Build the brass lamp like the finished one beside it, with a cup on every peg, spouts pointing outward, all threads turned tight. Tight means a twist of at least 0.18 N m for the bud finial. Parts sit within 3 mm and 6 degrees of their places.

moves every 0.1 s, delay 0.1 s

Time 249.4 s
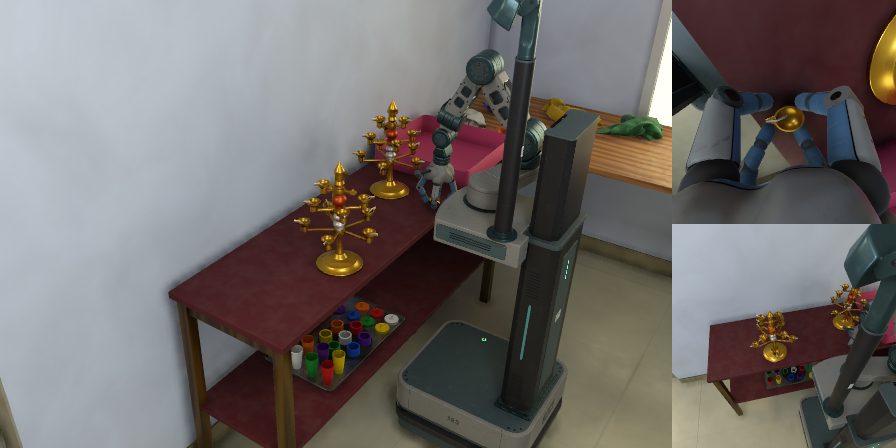C531 R589813812496600507528494596047t500467657i533500657m500533657r468500657e616682791

Rt500504500i496500500m500496500r504500500
R500500502
R500500504i496500500m500500501r504500500
Rt500504500i502500500m500502500r504500500
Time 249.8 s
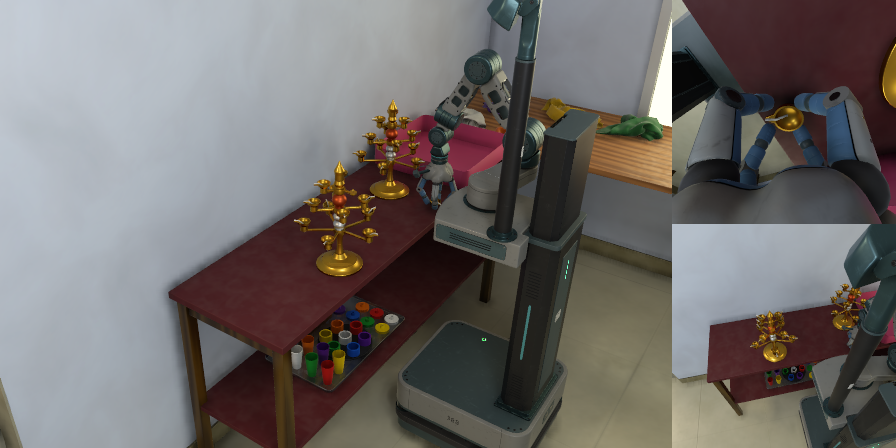C531 R589812810501600500528500596043t500470657i531500657m500532657r470500657e615682793

R500500501r504500500
Rt500504500i503500500m500502500r504500500
Rt500504500r504500500
Rr505500500
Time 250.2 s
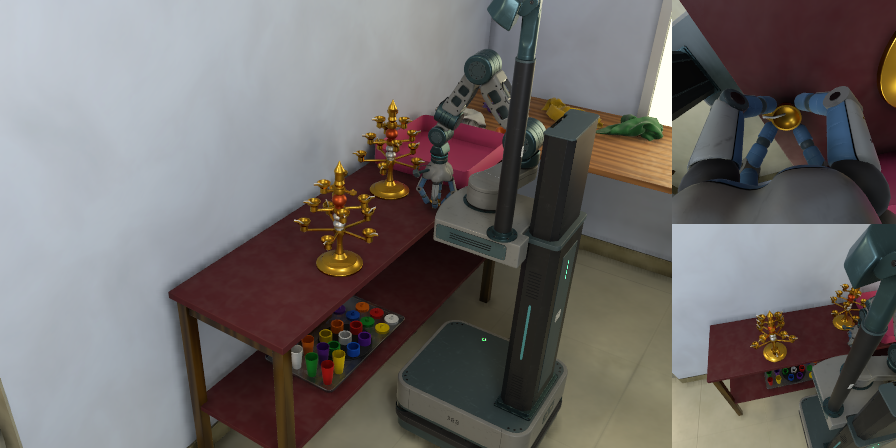C531 R589813811500600500528500596040t500474657i533500657m500533657r474500657e615682793

Rt500504500r505500500
Rt500504500r505500500
Rr505500500
Rr500500499
